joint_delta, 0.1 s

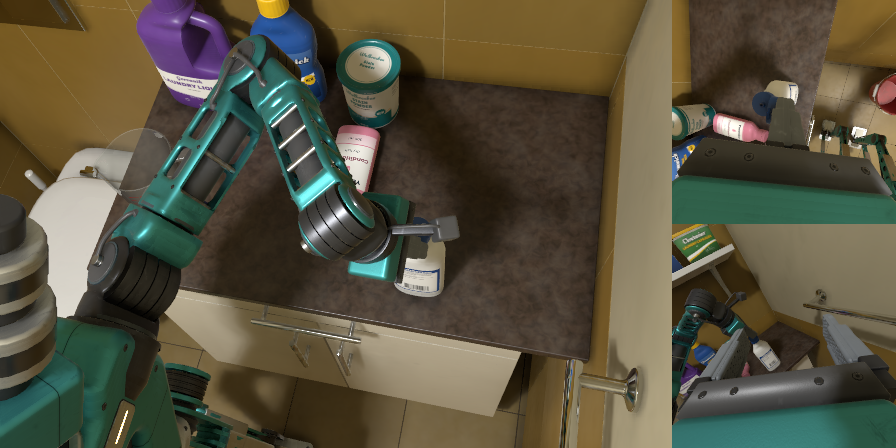R joints 53 13 -16 136 -123 80 31, 393 -9 382, 52 85 -7, 82 -52 -24, 94. L joints 123 70 -94 124 -91 110 46, 383 340 249, 30 31 -90, -2 -94 -33, 0. Torso joints 187. Camera 463 -1 1045, -21 40 -89, 97 22 -13

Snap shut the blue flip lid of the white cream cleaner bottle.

L501529509484508492466500
